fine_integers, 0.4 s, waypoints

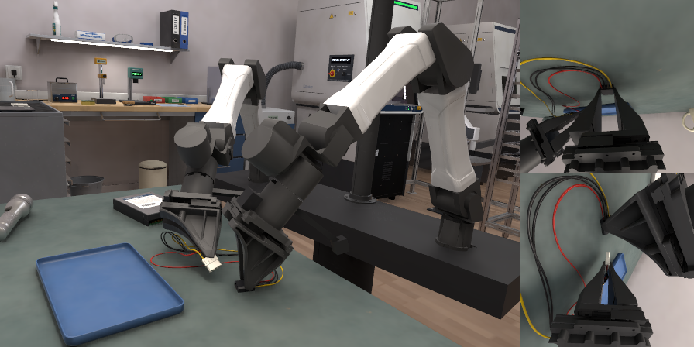R 529 110 38, 57 59 -58, 40 42 82, 7. L 506 179 15, 53 -27 -80, 41 91 -4, 22. Camera 884 602 312, -66 -72 -23, -74 66 6
52896,10989,3790,9351,23394,12048,683,50558,17934,1464,5146,24678,-2238,2240

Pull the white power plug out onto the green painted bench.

53012,11066,3896,9354,23392,12047,0,50682,17909,1462,5149,24677,-2239,1236
